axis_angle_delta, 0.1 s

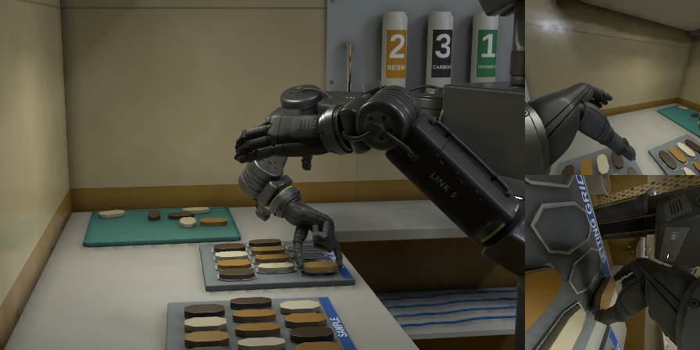R 373 -176 834, 23 57 -79, -92 38 0, 40, tips 13 5 105, 12 77 106, 5 37 53, -8 35 47, -18 35 43. L 574 10 1078, -9 -78 -62, -87 36 -33, 81, tips 13 10 103, 18 -89 104, 3 -89 105, -11 -90 102, -24 -88 86. Base. Camera 1124 960 1256, -48 -86 -19, -87 49 0

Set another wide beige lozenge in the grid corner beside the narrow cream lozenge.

right position: 0.1 -0.1 -0.4; gripper: 2.5; thumb: 0.0 0.7 0.0; index: 0.0 -0.7 0.0; middle: 0.0 -0.1 0.1; ring: 0.0 0.0 0.0; little: 0.0 0.0 0.0
left position: 0.0 0.0 0.0; rotation: 0.72 0.70 -0.01 0.1
base: 0.0 0.0 0.0
